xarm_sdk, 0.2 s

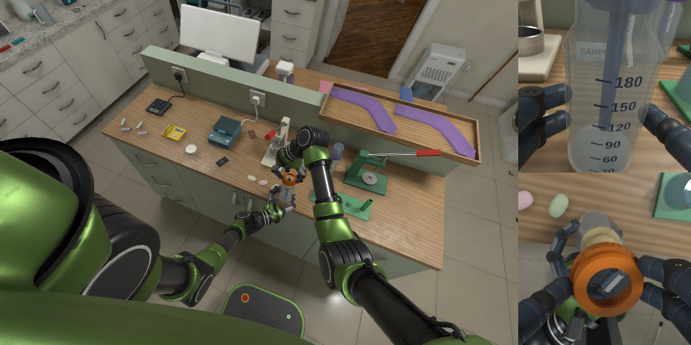R 559 76 195, 2 -11 -99, 17 -98 12, 47, tips 0 -32 144, 12 32 146, -12 32 146. L 565 75 48, 97 -18 -19, -18 -98 0, 50, tips 0 34 145, 12 -33 146, -12 -33 146. Base. Camera 98 25 948, 50 19 -85, 35 -94 0
right.set_servo_cartesian([558.7, 76.3, 194.5, 173.4, 0.1, 9.7])
right.set_gripper_position(320)
right.move_thumb(0.0, -32.2, 144.4)
right.move_index(11.5, 32.1, 146.2)
right.move_middle(-11.5, 32.5, 146.4)
left.set_servo_cartesian([564.7, 74.9, 47.9, 178.9, -79.0, -9.3])
left.set_gripper_position(338)
left.move_thumb(0.0, 34.4, 144.9)
left.move_index(11.5, -32.5, 145.6)
left.move_middle(-11.5, -33.0, 145.7)
base.move(0.0, 0.0, 0.0)

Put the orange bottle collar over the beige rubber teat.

right.set_servo_cartesian([569.9, 76.2, 179.7, 172.3, 0.5, 16.7])
right.set_gripper_position(219)
right.move_thumb(0.0, -19.0, 141.2)
right.move_index(11.5, 21.3, 144.2)
right.move_middle(-11.5, 20.6, 144.3)
left.set_servo_cartesian([564.9, 74.9, 47.8, 179.1, -79.0, -9.5])
left.set_gripper_position(239)
left.move_thumb(0.0, 1.6, 134.5)
left.move_index(11.5, -3.4, 136.1)
left.move_middle(-11.5, -3.1, 136.1)
base.move(0.0, -0.1, 0.0)
